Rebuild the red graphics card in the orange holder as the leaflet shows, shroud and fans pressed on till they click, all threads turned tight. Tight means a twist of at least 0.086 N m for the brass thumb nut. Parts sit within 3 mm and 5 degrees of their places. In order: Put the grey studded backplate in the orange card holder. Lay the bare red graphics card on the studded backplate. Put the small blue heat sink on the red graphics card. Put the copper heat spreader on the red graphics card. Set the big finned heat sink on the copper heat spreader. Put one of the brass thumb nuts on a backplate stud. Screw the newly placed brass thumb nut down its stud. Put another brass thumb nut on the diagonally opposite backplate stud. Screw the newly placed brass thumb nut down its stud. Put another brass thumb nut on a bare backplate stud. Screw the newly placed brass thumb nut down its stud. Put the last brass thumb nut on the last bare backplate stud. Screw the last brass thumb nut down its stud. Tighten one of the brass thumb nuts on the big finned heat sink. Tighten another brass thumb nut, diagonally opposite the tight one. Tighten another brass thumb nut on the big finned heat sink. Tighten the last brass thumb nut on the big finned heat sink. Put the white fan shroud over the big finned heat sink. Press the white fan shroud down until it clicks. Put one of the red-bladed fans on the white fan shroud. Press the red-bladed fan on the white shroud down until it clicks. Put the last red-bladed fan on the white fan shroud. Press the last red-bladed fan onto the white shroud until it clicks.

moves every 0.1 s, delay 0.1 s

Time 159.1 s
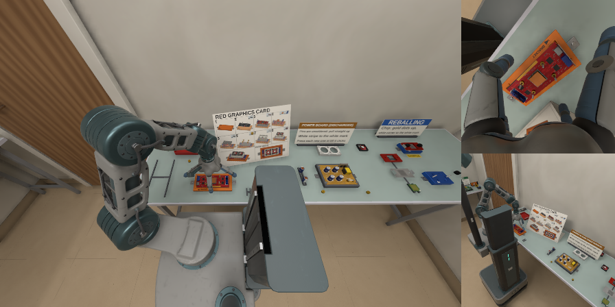C552 R475671346500600500498500600135t500427662i626500636m500581661r386500647e444555303 E410552

R497498502501499501500m500496501r503500502
R491494506503496501500t500503500i501500499m500496501r503500502
R482487511507492502500t500502500m500496501r503500502
R472480517511487503500t500502500i501500499m500496501r503500502
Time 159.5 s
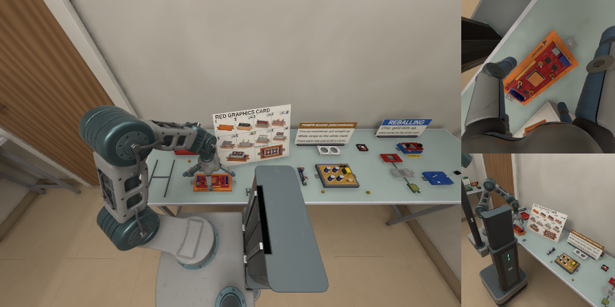C552 R473670347499600502496498600125t500433663i627500636m500577662r389500649e444555302 E410552

R465475521514484503500t500502500m500496501r503500502
R462473523515483502500i501500499m500496501r503500502
R461472523516483502500t500502500r503500502
R461472524517482501500i501500499r503500502
